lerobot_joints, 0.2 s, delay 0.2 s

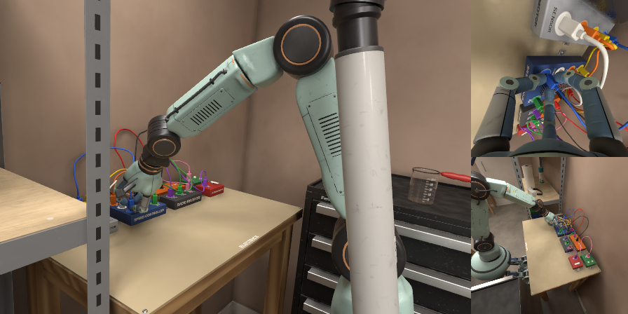R joints -13 7 111 -49 23 67, 544 59 55, 58 -13 -81, 78 -20 59, 18, tips 0 -14 144, 16 9 146, -16 9 146. Torso joints 127. Base. Camera -112 595 356, 53 -83 -19, -83 -55 8
{"j1.pos": -13.3, "j2.pos": 7.1, "j3.pos": 111.5, "j4.pos": -48.8, "j5.pos": 23.5, "j6.pos": 67.5, "grip.pos": 13, "thumb_x.pos": 0.0, "thumb_y.pos": -14.3, "thumb_z.pos": 143.8, "index_x.pos": 15.7, "index_y.pos": 9.1, "index_z.pos": 145.8, "middle_x.pos": -16.2, "middle_y.pos": 9.2, "middle_z.pos": 145.6, "t1.pos": 127.1, "forward.pos": 0.0, "left.pos": 0.0, "turn_left.pos": 0.0}

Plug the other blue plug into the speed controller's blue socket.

{"j1.pos": -8.3, "j2.pos": 13.5, "j3.pos": 90.9, "j4.pos": -8.8, "j5.pos": 48.7, "j6.pos": 27.1, "grip.pos": 13, "thumb_x.pos": 0.0, "thumb_y.pos": -15.9, "thumb_z.pos": 146.1, "index_x.pos": 13.7, "index_y.pos": 7.6, "index_z.pos": 146.5, "middle_x.pos": -13.9, "middle_y.pos": 7.8, "middle_z.pos": 146.4, "t1.pos": 127.1, "forward.pos": -0.1, "left.pos": 0.1, "turn_left.pos": 0.0}
